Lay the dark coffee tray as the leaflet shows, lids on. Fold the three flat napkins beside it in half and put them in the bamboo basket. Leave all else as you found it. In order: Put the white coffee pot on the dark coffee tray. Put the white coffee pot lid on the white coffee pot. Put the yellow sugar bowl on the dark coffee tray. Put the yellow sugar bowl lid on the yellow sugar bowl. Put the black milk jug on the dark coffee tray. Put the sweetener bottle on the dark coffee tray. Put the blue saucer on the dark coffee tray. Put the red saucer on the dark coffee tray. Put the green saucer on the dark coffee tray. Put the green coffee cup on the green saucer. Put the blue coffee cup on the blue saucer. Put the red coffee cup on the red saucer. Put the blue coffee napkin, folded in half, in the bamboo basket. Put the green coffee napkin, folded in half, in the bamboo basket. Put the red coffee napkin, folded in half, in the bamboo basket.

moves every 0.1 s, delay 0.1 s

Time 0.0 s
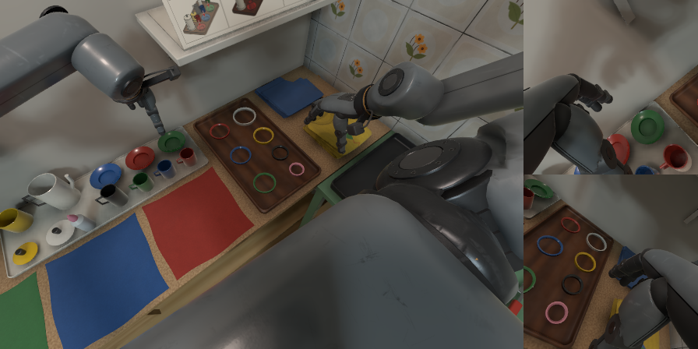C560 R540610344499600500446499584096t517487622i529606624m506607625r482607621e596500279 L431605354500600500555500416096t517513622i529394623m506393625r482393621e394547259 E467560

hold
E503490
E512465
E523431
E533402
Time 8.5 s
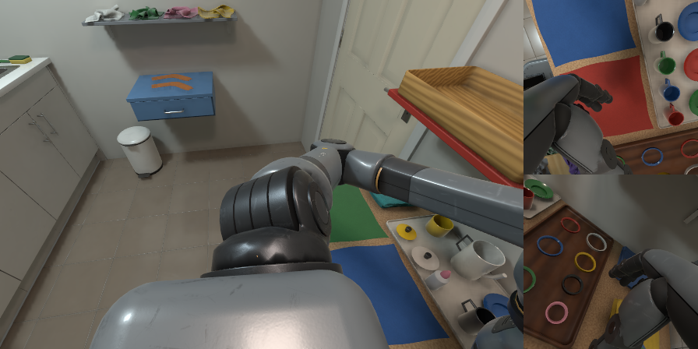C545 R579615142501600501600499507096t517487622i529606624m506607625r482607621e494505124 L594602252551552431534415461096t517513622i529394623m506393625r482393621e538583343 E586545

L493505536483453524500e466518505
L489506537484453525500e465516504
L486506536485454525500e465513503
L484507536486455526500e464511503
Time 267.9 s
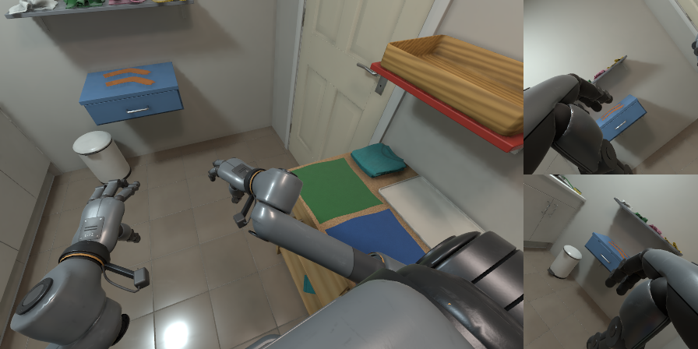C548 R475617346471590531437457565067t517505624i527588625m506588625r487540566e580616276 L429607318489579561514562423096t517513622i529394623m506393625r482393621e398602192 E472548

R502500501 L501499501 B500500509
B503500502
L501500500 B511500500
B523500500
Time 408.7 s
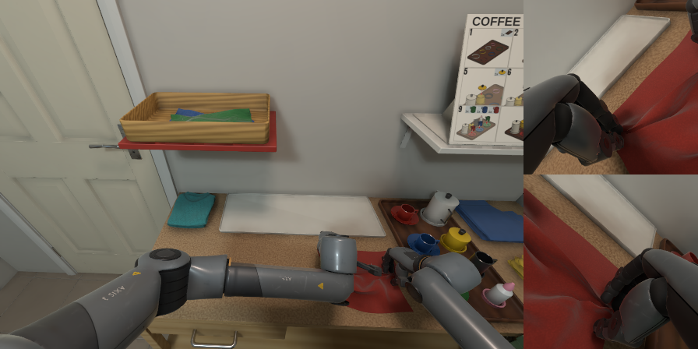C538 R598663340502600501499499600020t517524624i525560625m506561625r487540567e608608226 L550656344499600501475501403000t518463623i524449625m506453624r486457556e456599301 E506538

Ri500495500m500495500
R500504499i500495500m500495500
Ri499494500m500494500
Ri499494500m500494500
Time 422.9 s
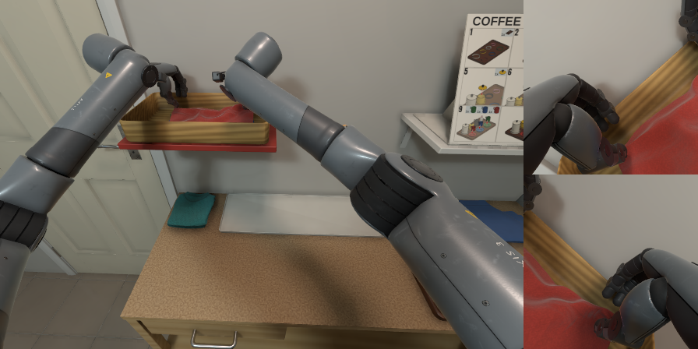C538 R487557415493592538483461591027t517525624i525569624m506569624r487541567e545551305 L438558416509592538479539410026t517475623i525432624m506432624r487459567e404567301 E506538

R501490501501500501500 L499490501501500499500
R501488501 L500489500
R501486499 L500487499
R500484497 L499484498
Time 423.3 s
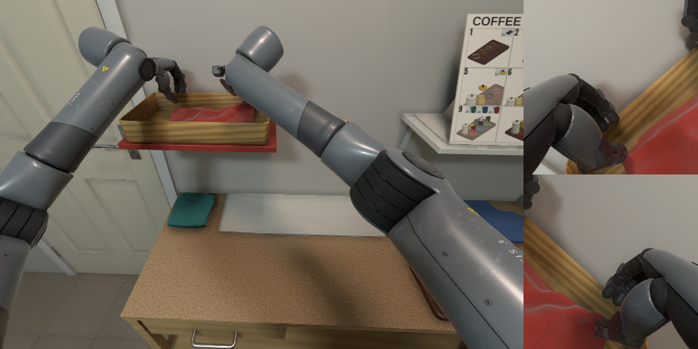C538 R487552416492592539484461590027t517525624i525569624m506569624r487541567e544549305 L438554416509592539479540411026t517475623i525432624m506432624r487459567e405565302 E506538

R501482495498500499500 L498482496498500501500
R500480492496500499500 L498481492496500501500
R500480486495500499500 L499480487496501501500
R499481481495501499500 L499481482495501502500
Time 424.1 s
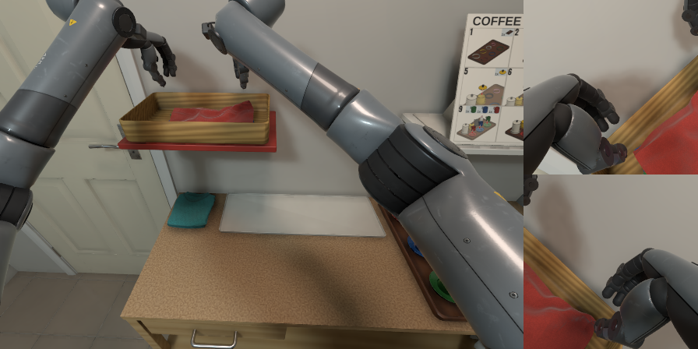C538 R488538404495596528484471594027t517525624i525569624m506569624r487541567e545541304 L436540405506596528477529407026t517475623i525432624m506432624r487459567e403556302 E506538

R498484473493500499500 L499485474493500502500
R499485475493500499500 L499486475493501502500
R500489480494500499500 L500489480495501501500
R500493486496500499500 L500492486496500501500
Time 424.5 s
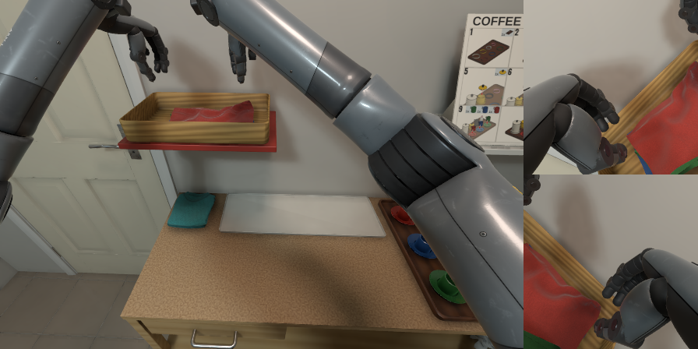C538 R487532392496598519484481597027t517525624i525569624m506569624r487541567e547538304 L436534394504598518476519405026t517475623i525432624m506432624r487459567e401551301 E506538

R500496493 L500496494
L500499499
hold
hold
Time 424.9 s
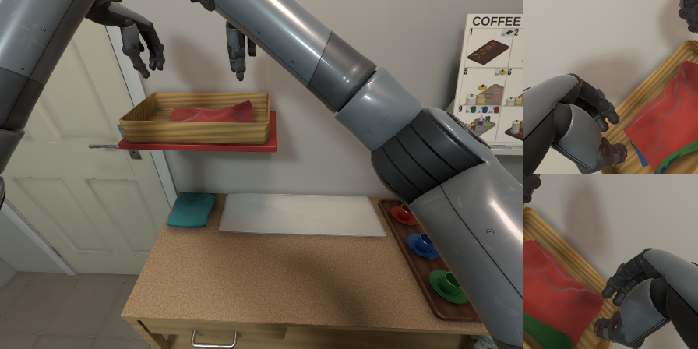C538 R487530389497599515484485597027t517525624i525569624m506569624r487541567e547536304 L436532390504599515476515404026t517475623i525432624m506432624r487459567e401550300 E506538

R500502503t500503500i500499500m500498500
R500505506501500500500t500506500i500497500m500496500
R500509512503500501500m500496500
R501513516503500501500t500505500i500497500m500496500
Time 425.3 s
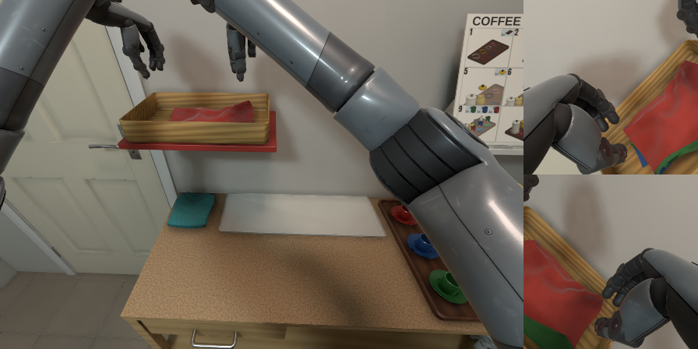C538 R487531390497599516483484597023t517527624i525568624m506567624r487541567e547537304 L436532390504599515476515404026t517475623i525432624m506432624r487459567e401550300 E506538

R501515518503500501500t500504500i500497500m500496500
R501515519504500500500t500504500i500496500m500496500
R502515519505500500500t500504500m500495500
R501515519504500501500t500504500i500496500m500495500
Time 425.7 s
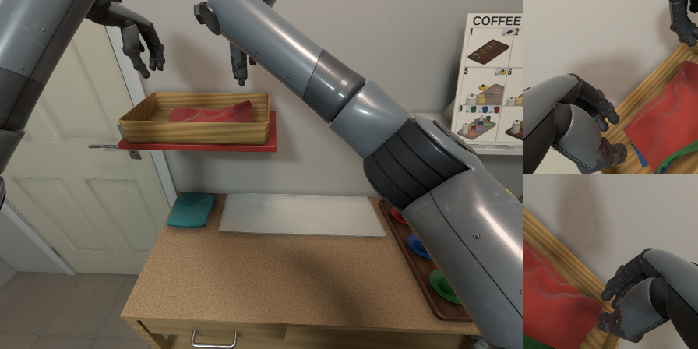C538 R487537398497598520483479596013t517533624i525564624m506562624r487541567e545539304 L436532390504599515476515404026t517475623i525432624m506432624r487459567e401550300 E506538

R501516518504500501500i500496500
R501517518504500501500i500496500
R502519516504500501500i500500501
R501520513504500501500t500504499i500499500m500498500r500500499
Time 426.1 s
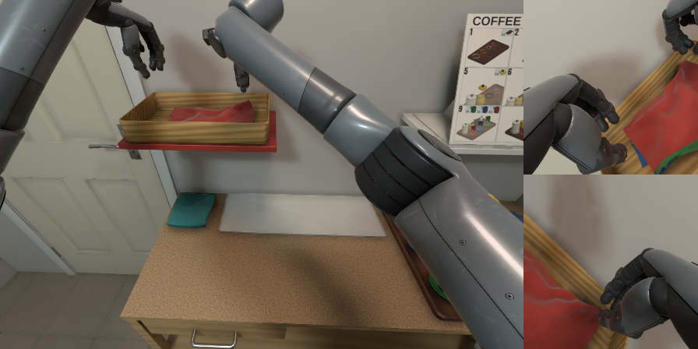C538 R488544406495597526484474595005t517537624i525559624m506557624r487541567e544543304 L436532390504599515476515404026t517475623i525432624m506432624r487459567e401550300 E506538

R500521510504500501500t500501500i500498500m500499500r500499500
R501521509503500500500t500499500
R501520508503500500500t500498500m500501500
R500518507t500499500
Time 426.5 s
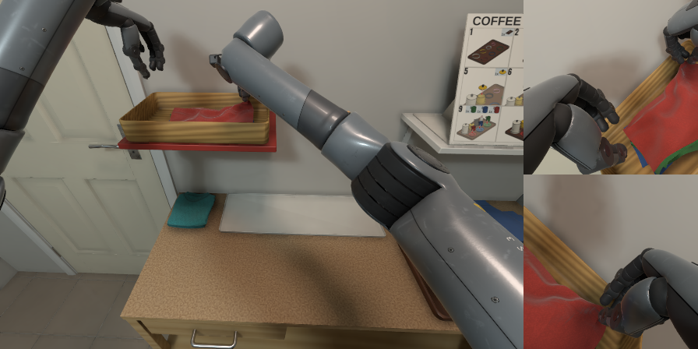C538 R488553411495595531484469594002t517538623i524557625m506556624r487540567e544548305 L436532390504599515476515404026t517475623i525432624m506432624r487459567e401550300 E506538

R500516505
R501513504501500501500e504505502
R501511503
R501509503501500500500
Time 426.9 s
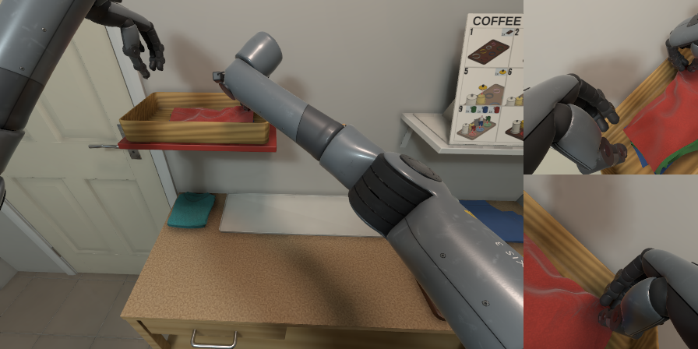C538 R488560414494594533484467593003t517537623i524557625m506557624r487540567e545552305 L436532390504599515476515404026t517475623i525432624m506432624r487459567e401550300 E506538

R500506502
R500504501
R500502500
hold
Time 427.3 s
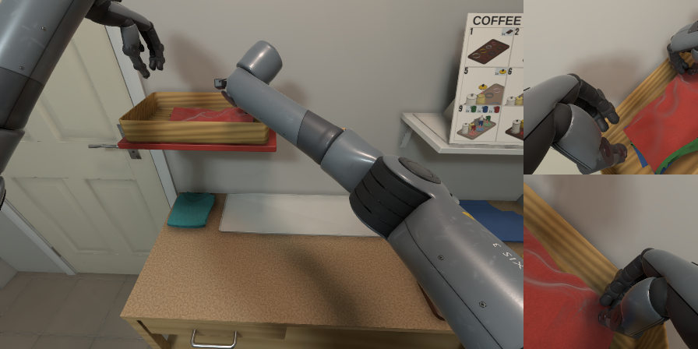C538 R488563415494594533484466593003t517537623i524557625m506557624r487540567e545553305 L436532390504599515476515404026t517475623i525432624m506432624r487459567e401550300 E506538

hold
hold
R500493499t500496500i500503500m500503500
R500486498t500491500i501509500m500509500
R501478495500501500500t500487500i501513500m500513500
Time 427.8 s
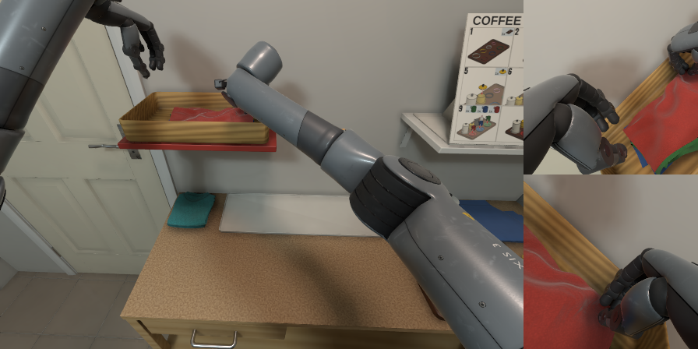C538 R488562415494594533484466593004t517537623i524557625m506557624r487540567e545552305 L436532390504599515476515404026t517475623i525432624m506432624r487459567e401550300 E506538

R501472492499501500500
R500467488498500500500
R499468483496500499500
R499469479495500499500
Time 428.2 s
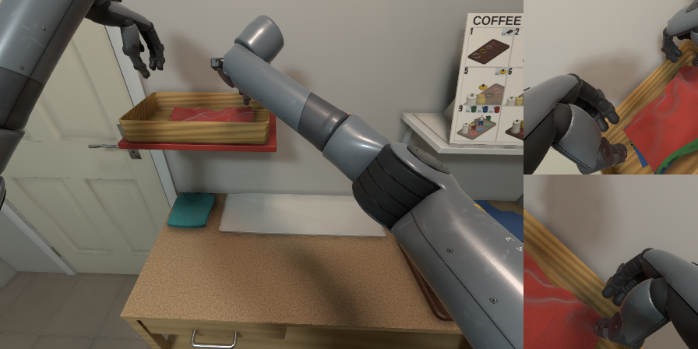C538 R488551412494595532484467593029t517525623i526570625m506570624r487540567e545547305 L436532390504599515476515404026t517475623i525432624m506432624r487459567e401550300 E506538

R498472477494500499500
R499475475494500499500
R498477472494500499500
R499480472494500499500
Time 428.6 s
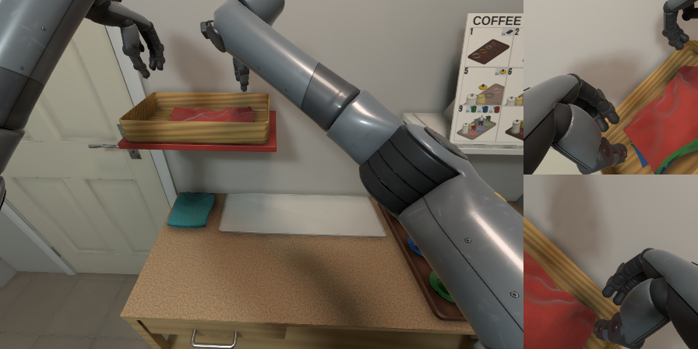C538 R488539402496597525484475596030t517524623i526570625m506570624r487540567e546541304 L436532390504599515476515404026t517475623i525432624m506432624r487459567e401550300 E506538

R499482474494499499500e505488499
R499486480495499499500
R499490486497500499500
R499495493
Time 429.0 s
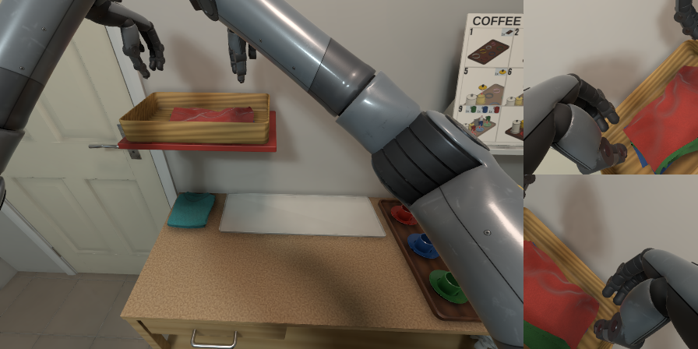C538 R487531390497598517483483597030t517524623i526570625m506570624r487540567e548537304 L436532390504599515476515404026t517475623i525432624m506432624r487459567e401550300 E506538

hold
R500500500
hold
R501500498t500497500i500503500m500503500 Lt500504500i500497500m500497500
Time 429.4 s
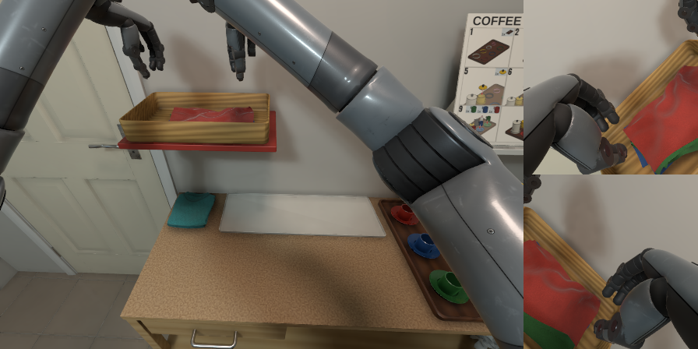C538 R487530388497599516484484597030t517524623i526570625m506570624r487540567e548536304 L436532390504599515476515404026t517475623i525432624m506432624r487459567e401550300 E506538

R503500492t500491500i501508500m500508500 L500499496501500500500t500509500i501491500m500491500
R505501484501500500500t500486500i501513500m500513500 L500499492502500499500t500514500i501486500m500486500
R508502472502500501500t500483500i502516500m500517500 L499498486503500499500t500517500i502483500m500483500
R511502462503500501500t500482500i502518500m500518500 L499497481504500499500t500518500i502482500m500482500
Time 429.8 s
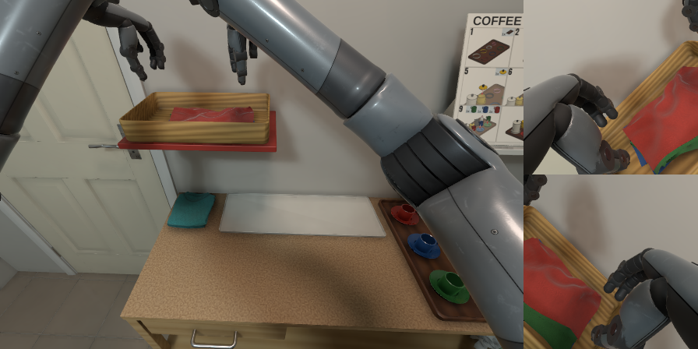C538 R489531384497598517484483597050t517514623i527580625m506580625r487540567e551539304 L436532388504598517476517404047t517485623i526421624m506421625r487459567e400551299 E506538

R513502456504500500500t500481500i502516500m500518500 L499497478504500499500t500517500i502482500m500482500
R513503454504500500500t500482498i502517499m500518500 L499497478505500499500t500517499i502484500m500482500
R514508454503499500500t500488498 L498497478505500499500t500514498i501488499m500486500
R516513458502499500500i501506499 L498497478504500498500
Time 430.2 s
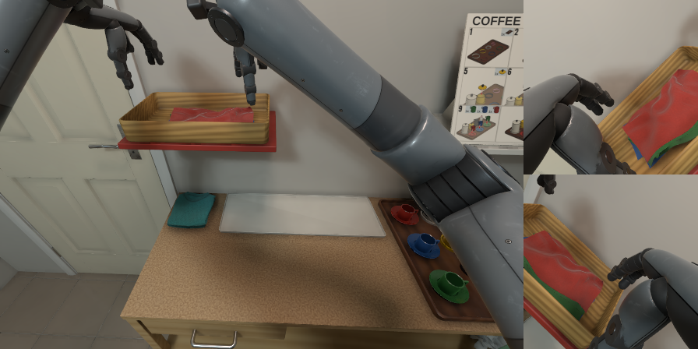C538 R494532365496597524484476596095t517491623i529603624m506603625r487540567e564549305 L435530379505597524476525406092t517506623i529398624m506398625r487459567e393554293 E506538

R518522465501500500500e528524493 L499497478504500498500i500498499
R519531472 L499498478505500499500t500502500
R520538480 L499498479504500499500e487506481
R519542487498500500500 L498498480504500499500e489506483
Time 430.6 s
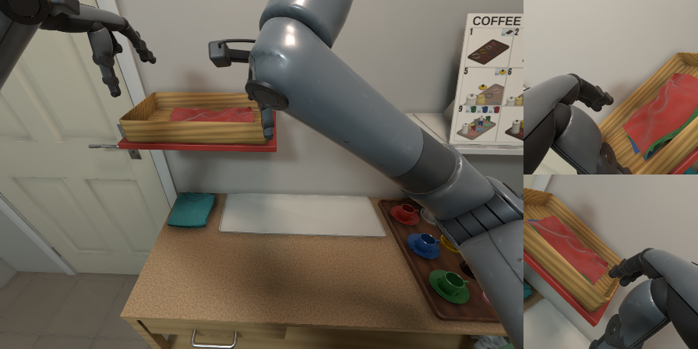C538 R503545351495596526484473595096t517487622i529606624m506607625r487540567e579563301 L435529369508595532477533408096t517513622i529398625m506393625r487459567e386559284 E506538

R519543490497500500500 L498498483503500499500
R519544490497500499500 L499499486502500499500
R518543490498500499500 L500498490502501499500
R516543490498500499500 L500499494
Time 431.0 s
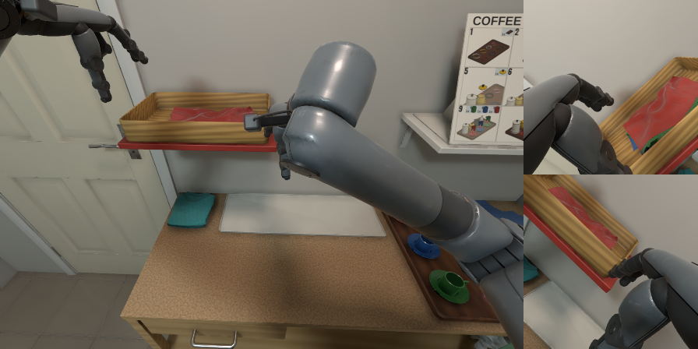C538 R510562347495597524483476596096t517487622i529606624m506607625r487540567e587574295 L434528363509593536478537410096t517513622i529398625m506393625r487459567e384561280 E506538

R515545491 L500500497501500500500
R513546492498500500500 L500500499
R510546493497500500500
R508546494497500499500e514517477
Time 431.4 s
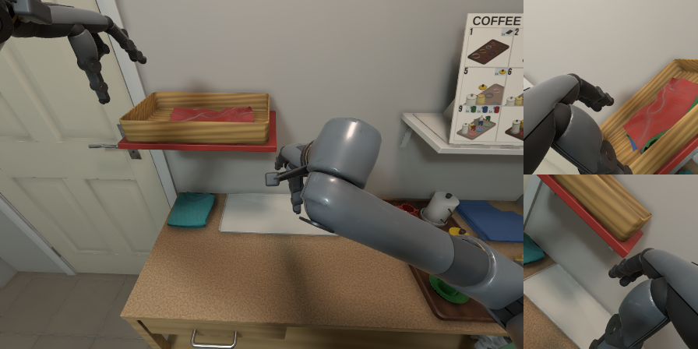C538 R516581343496598521483479596096t517487622i529606624m506607625r487540567e595585285 L434528362509592537477538410096t517513622i529398625m506393625r487459567e384562279 E506538

R507547495497500499500e513515478
R506547495e511515477
R506546495498501500500e509515478
R505544496498501500500e507513480
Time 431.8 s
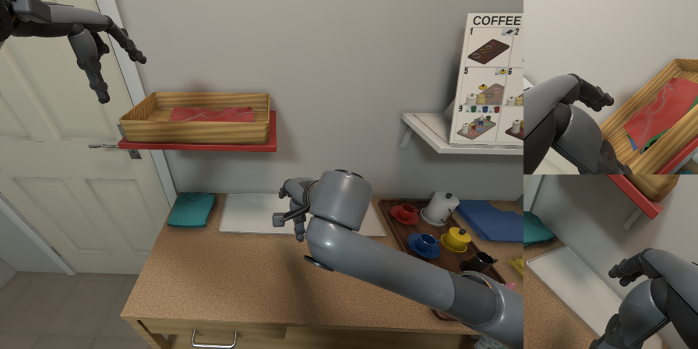C538 R519601341497598518483482597096t517487622i529606624m506607625r487540567e601593275 L434528362509593537477538410096t517513622i529398625m506393625r487459567e384562279 E506538

R505540496498500500500
R504534496498500500500
R503528497498500500500
R503523498
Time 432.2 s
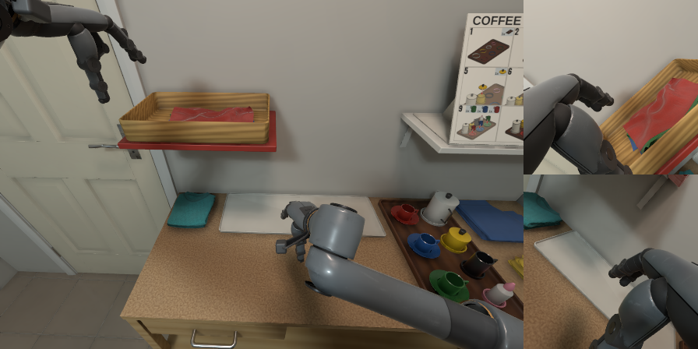C538 R521617339497599514484485598096t517487622i529606624m506607625r487540567e604598267 L434528362509593537477538410096t517513622i529398625m506393625r487459567e384562279 E506538

R502516498
R501511499
R501505500
hold
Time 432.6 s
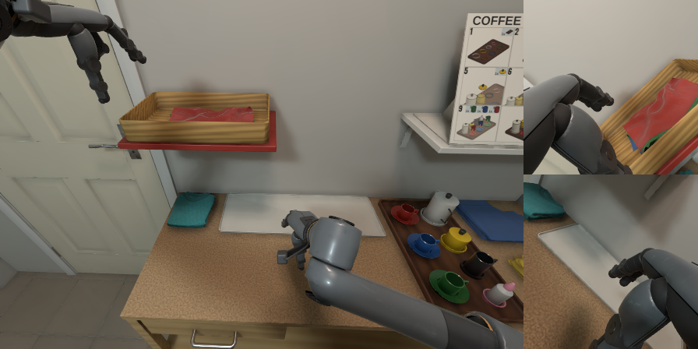C538 R521624339497599514483486598096t517487622i529606624m506607625r487540567e604600263 L434528362509593537477538410096t517513622i529398625m506393625r487459567e384562280 E506538

hold
hold
hold
hold
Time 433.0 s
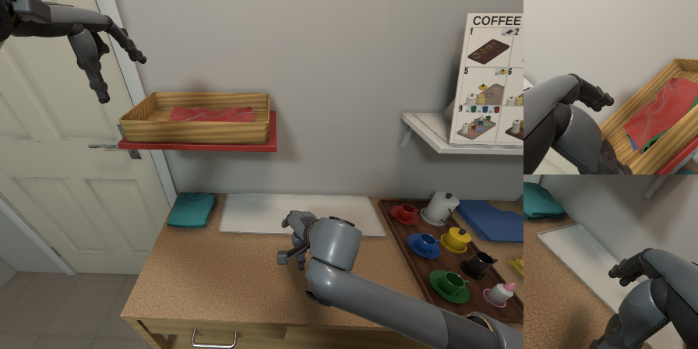C538 R521624339497599514483486598096t517487622i529606624m506607625r487540567e604600263 L434528362509593537477538410096t517513622i529398625m506393625r487459567e384562279 E506538

hold
hold
hold
hold
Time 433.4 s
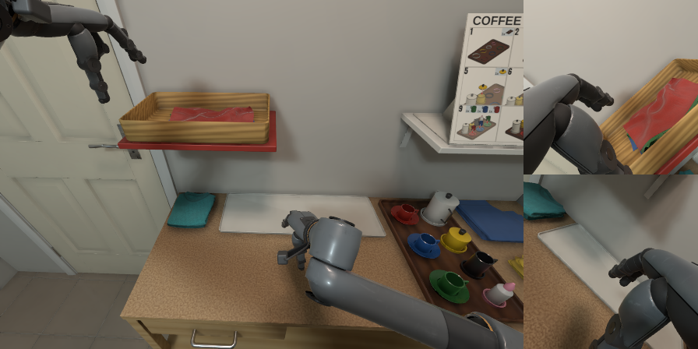C538 R521624339497599514483486598096t517487622i529606624m506607625r487540567e604600263 L434528362509593537477538410096t517513622i529398625m506393625r487459567e384562279 E506538

done
